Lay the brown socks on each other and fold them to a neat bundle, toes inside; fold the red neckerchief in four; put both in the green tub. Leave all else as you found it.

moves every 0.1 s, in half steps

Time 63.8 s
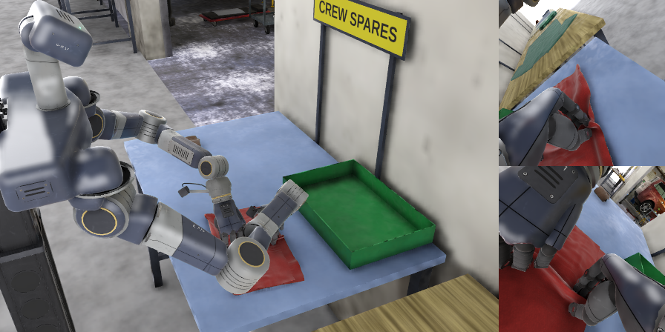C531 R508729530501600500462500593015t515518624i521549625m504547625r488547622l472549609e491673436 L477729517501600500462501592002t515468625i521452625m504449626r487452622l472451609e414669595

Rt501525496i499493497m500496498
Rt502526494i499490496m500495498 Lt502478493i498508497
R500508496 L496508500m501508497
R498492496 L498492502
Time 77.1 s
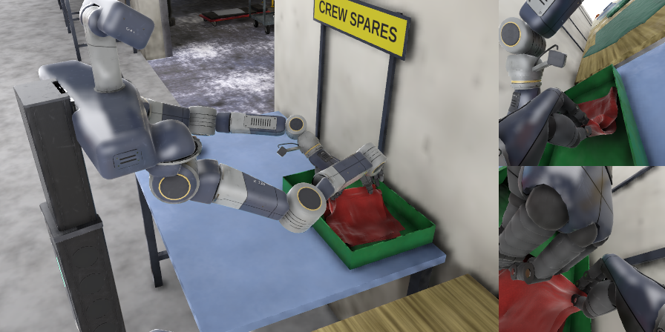C531 R587711565533593514493488599000t517532624i523546624m504547626r488547622l472549609e524663474 L556710553521596481436528572000t516464625i521449626m504451627r487452622l472451609e456665596

R476554549 L476554549
R478552547 L476552547
R480542539 L480546539502500502500
R483530531 L483538531
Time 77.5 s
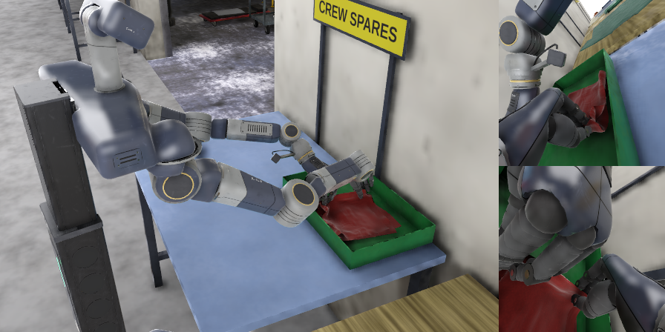C531 R583722575533593514493488599000t517532624i523546624m504547626r488547622l472549609e521667483 L552721562520596482436527572000t516464625i521449626m504451627r487452622l472451609e451671597

R487524525 L487530523504500504500
R489518521 L489524519504500504500
R490508510 L492512510t501480492
R494500502 L494504504502500502500
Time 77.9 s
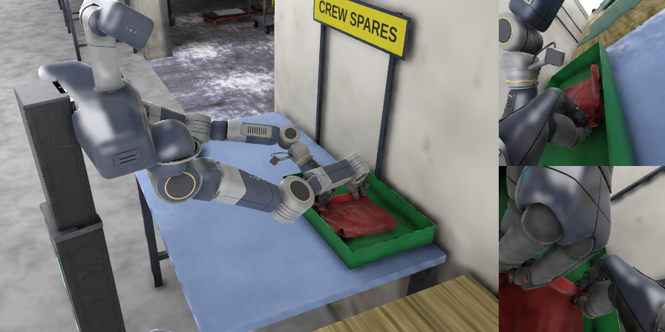C531 R581726579533593514493488599000t517532624i523546624m504547626r488547622l472549609e519668488 L551725566518597483436525573000t516464625i521449626m504450627r487452622l472451609e451672597

hold
L498500498
hold
L496500500i499513495
L492500506
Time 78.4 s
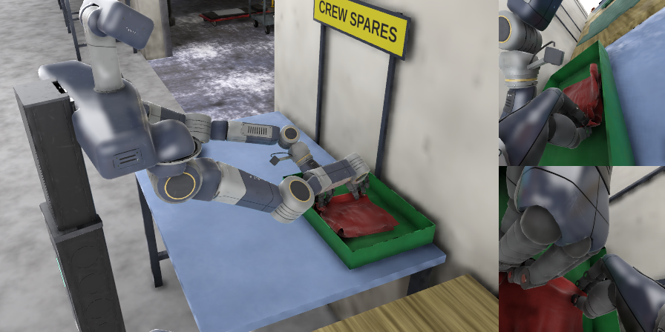C531 R581726579533593514493488599000t517532624i523546624m504547626r488547622l472549609e519668488 L551726566518597484436524573000t516464625i521450626m504450627r487452622l472451609e451672597

L491500514
L489500519
L489500519
Lr501502499
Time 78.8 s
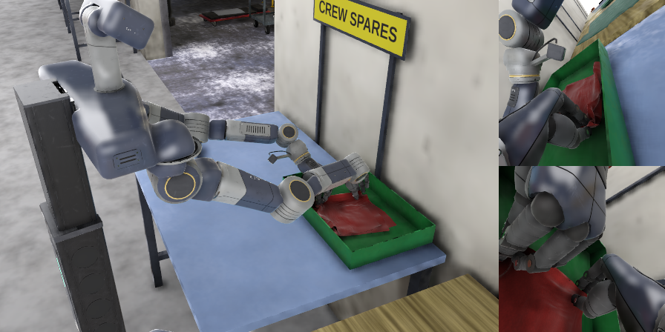C531 R581726579533593514493488599000t517532624i523546624m504547626r488547622l472549609e519668488 L549726570518597484436524573000t516465625i521451625m504450627r487451623l472451609e449672598

hold
hold
hold
R500498498t500516495i497493497m501496497r499502500l500502501 L496500500500500500500t501481493i499510496m501506496r500501499l500499500
Rt499507497i498504500m500506499r499509501l499508502 Lt500492497i500497500m500496498r499492500l498492501
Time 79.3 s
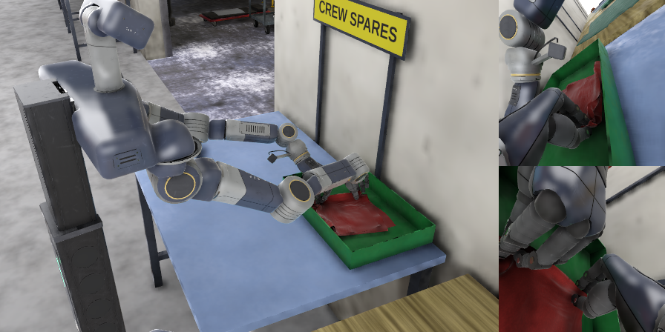C531 R581726579533593514493488599000t517532624i523547624m504548626r487548621l472550609e519668488 L549726570518597484436524573000t516465625i522451625m504450627r487450623l472450609e449672598

Rt498495500i498518502m500518500r500517501l498516501 Lt499506499i500484501m500483500r500482500l499482501
Rt498490501i499521502m500521500r500518500l500522500 Lt499512499i499479501m500482499r500480499l500480500
Rt499487501i499524499m500517500r501512500 Lt499515500i499479499m501484498r501485499
Rt500492501i500514499m500510500r500510499 Lt499510501i499488499m500491499l501492499
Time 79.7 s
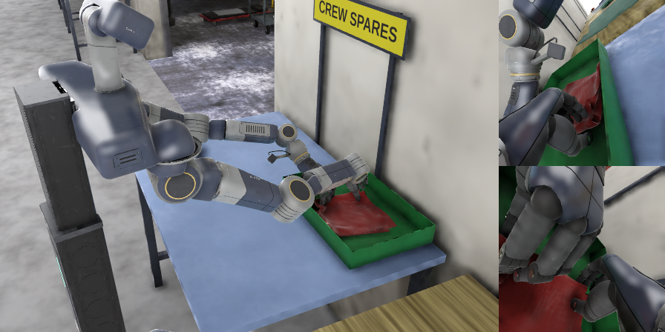C531 R582726579533593514493488599031t515523624i521569626m504569625r488566622l472572610e519668489 L549726570518597484436524573030t515476624i521431626m504431625r487430622l471430609e449672598

Rt500497500i500505499m500504500 Lt500503500i500496499m500496500l501495500
Ll501497500
Rt500501500
hold
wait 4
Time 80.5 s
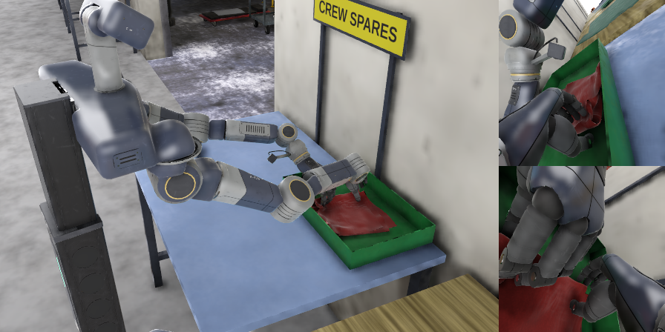C531 R581726579533593514493488599034t515522625i521571625m504571625r487571621l472573610e519668489 L549726570518597484436524573033t515477624i521429625m504428625r488428622l472426609e449672598

R496496496 L496496498
hold
L496498498
hold
hold
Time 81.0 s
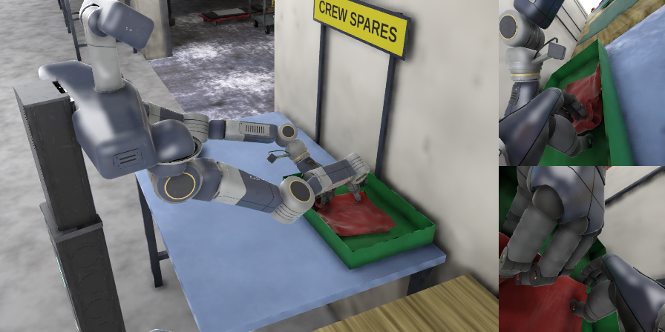C531 R581726578533593514493488599034t515522625i521571625m504571625r487571621l472573610e519668488 L549726570518597484436524573033t515477624i521429625m504428625r488428622l472426609e449672599

R498478498t500497500i500503500m500503500r500503500l500504499e508486498 L496480500t500504500i500496500m500496500r500496500l500496500e500488510
R498456500t500494500i500506500m500506500r500506500l500507500e514478491 L494458502t500506500i500494500m500494500r500494500l500494500
R500440500e514474491 L492440504
R500434498e514472493 L488434505r500497500
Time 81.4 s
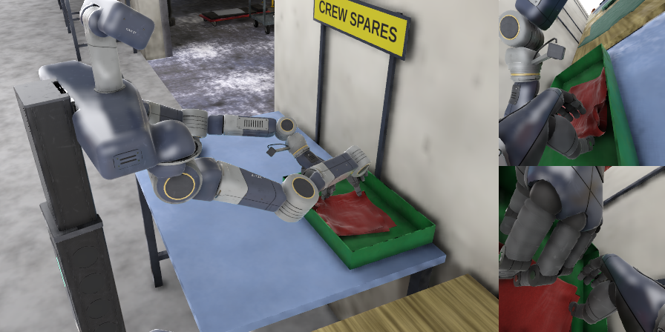C531 R582718579533593514493488599043t515518625i521576625m504576626r487576621l472579610e521664485 L548718570518597484436524573043t515482624i521424625m504423625r487423622l472421609e448669603

R498442498 L490440504
R498456500 L494458502
R498478500 L496478500
R498492500
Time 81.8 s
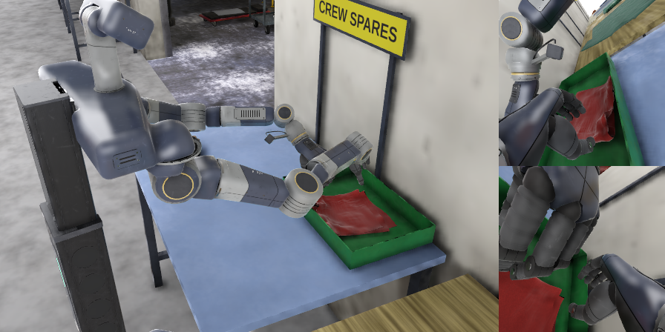C531 R582708579533593514493488599046t515517625i521577625m504577626r487577621l472580610e523660484 L547709571518597484436524573045t515483624i521423625m504422625r487423622l472421609e447666606

L498498500
hold
R496498498t500497500i500503500m500503500r500503500l501502500 L496496500500498500500t500504500i500496500m500496500r500496500l500496500
R494496494t500488500i500511500m500511500r500512500l501511499 L484492509502492502500t500513500i500487500m500488500r500488500l501490500
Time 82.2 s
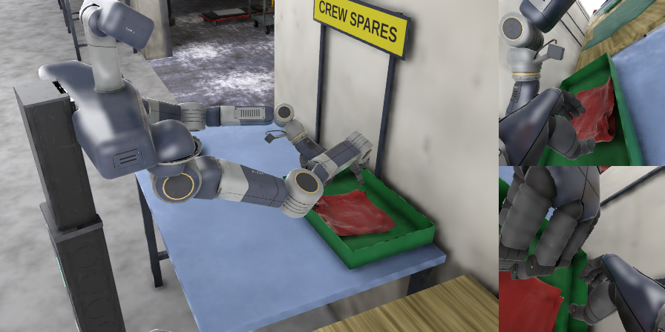C531 R582708579533593514493488599048t515515625i521579625m504579626r487579621l472582610e523660484 L547708572518597484435524572049t515485624i521421625m504421625r487421622l472418610e446666606

R492496490500502502500t500480500i500519500m500519500r500520500l500517496 L473488519504484504500i500488500r500488500
R485492485500504504500t500475499i500524499m500525500r500523500l500519493 L459482530504476506500
R481488479500506504500t500481498i500518498m500519499l500513494 L450478538504472508500t500503500l500497499
R479488477500508504500l499509495 L446476542506468510500l499497499e446480544
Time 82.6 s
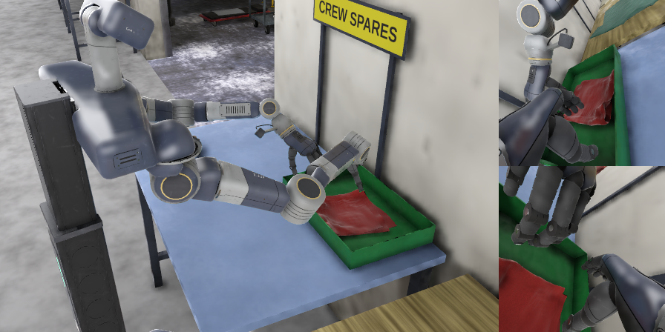C531 R579707575531594513497488599096t515490623i521604624m504604625r487603622l473601604e524661479 L538705580515598491421517559070t515496624i521411625m504411625r487410622l473410609e437666614

R477488475500508504500r500505500 L446474542506466510500e450472542
R477486473498508504500i500501500 L446474542504468510500e452472536
R477488471498508506500 L446476542503468512500
R477486473500506506500 L448476544503466512500
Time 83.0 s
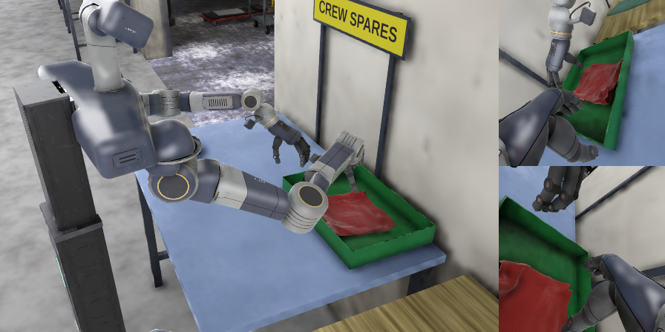C531 R574704569528595511503488599096t515488623i521606624m504606625r487607622l472601604e525661471 L526699590509600498408509538070t515496624i521411625m504411625r487410622l472409609e425660623

R477488473500506506500 L446478544503466512500
R477488473500508506500e503494472 L446478544500466510500e457478520
R477488473500508506500 L446482544500466508500e455480518
R477486473498508506500 L444488547500466506500e453486514
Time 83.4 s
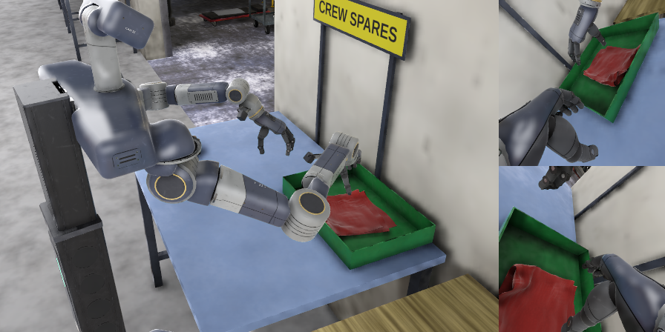C531 R569702564525596509509488599096t515488623i521606624m504606625r487607622l472601604e525661463 L514695600502600500401502512070t515496624i521411625m504411625r487410622l472409609e414655627

R477488473498508504500 L444492547500466506500
R477486473500508504500 L444496547500466504500
R477488473500506506500 L442500547500466502500
R477488473500506506500 L442502547500466502500e446500502
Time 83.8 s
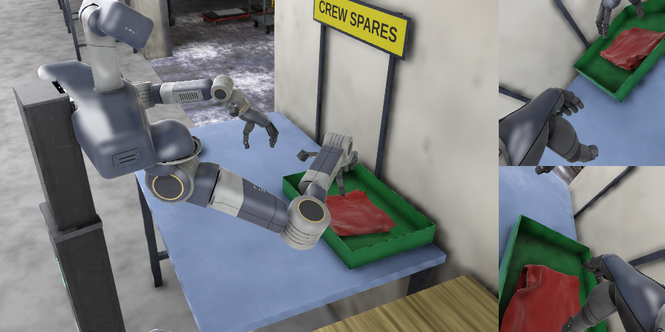C531 R564699558522597508515489598096t515488623i521606624m504606625r487607622l472601604e524661456 L501695611500600500401500485070t515496624i521411625m504411625r487410622l472409609e402656629

R477488473500508506500 L442504549500464500500
R477488473500508506500 L442504549500464500500
R479486473500508506500 L442504547500466500500
R479488473500508506500 L442504547500466502500e454504492
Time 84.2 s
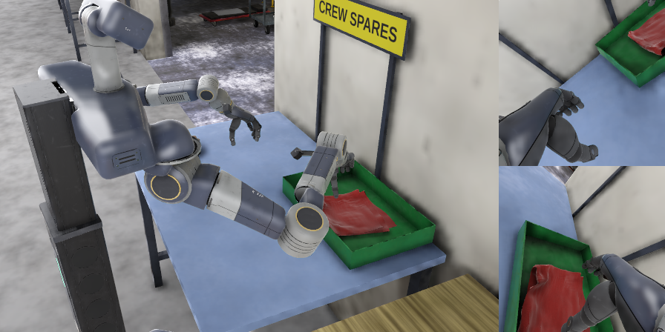C531 R560697552518598507522489597096t515488623i521606624m504606625r487607622l472601604e523662450 L488696622501600500409501459070t515496624i521411625m504411625r487410622l472409609e389657628

R477488473500506504500 L444504547500466502500e458500492
R477488473500506504500 L444502547500466500500e458504490
R477488473500508506500e495496476 L442502547500464500500e459506488
R479488473500508506500e493496476 L442504547500464500500e463506488
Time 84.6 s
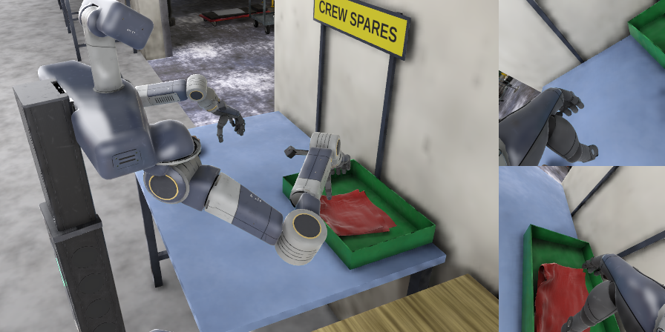C531 R555694546515599506528490595096t515488623i521606624m504606625r487607622l472601604e521662445 L476697633500600500423500436070t515496624i521411625m504411625r487410622l472409609e378658625

R479488471500508506500e491498476 L444504547500466500500e465504488
R477488471502508506500 L442504547500466502500
R477488473502506506500 L442502547500466502500
R479488473500506504500 L444502547502464500500
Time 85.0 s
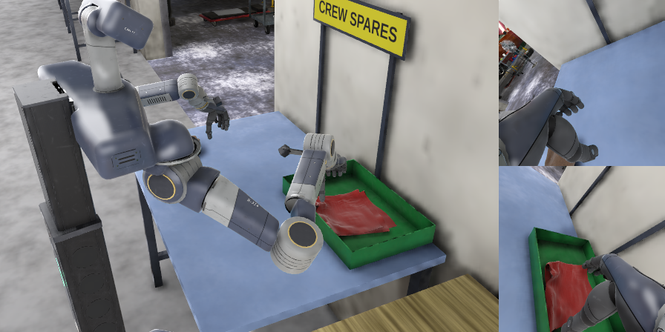C531 R550692540511599507534490594096t515488623i521606624m504606625r487607622l472601604e519662439 L463698644500600500443500418070t515496624i521411625m504411625r487410622l472409609e370660622

R479488473500508504500 L442502549502464500500e475502487
R479488473500508506500 L442504549500466500500e475496489
R477488471502508506500 L442504547500466500500
R477488471502508506500 L444504547500464500500
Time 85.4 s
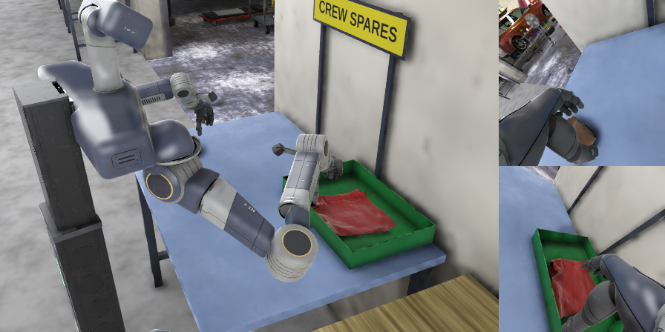C531 R545689534508599507540490591096t515488623i521606624m504606625r487607622l472601604e516663434 L450699655500600500468500405070t515496624i521411625m504411625r487410622l472409609e364660618

R479488473502508506500 L444502547500464500500
R481488475500506504500 L444502545500466502500
R481490479500506504500e491494482 L448502542502470502500e490496496
R485492483 L457502534502476500500e492494496
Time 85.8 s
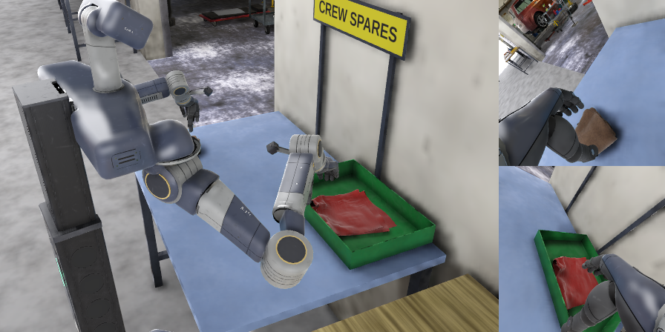C531 R541687530505600508544491589096t515488623i521606624m504606625r487607622l472601604e513663429 L440700664500600500490500401070t515496624i521411625m504411625r487410622l472409609e362661616

R491494488500502502500 L469500523500482500500
R496496494 L484500511500490500500
hold
R500500498
hold
